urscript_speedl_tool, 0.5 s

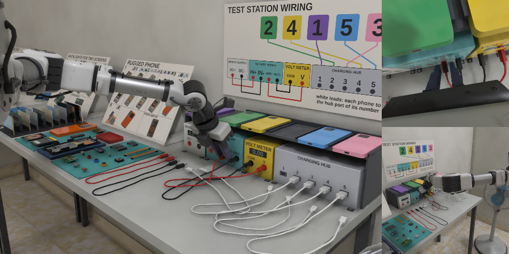R 92 363 992, 39 84 37, 69 0 -72, 22. Camera 407, 0 27 96, 100 1 0

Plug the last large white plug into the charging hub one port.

speedl(in_tool([-0.001, 0.000, -0.022, 0.01, 0.00, -0.01]), a=5)
rq_move(203)
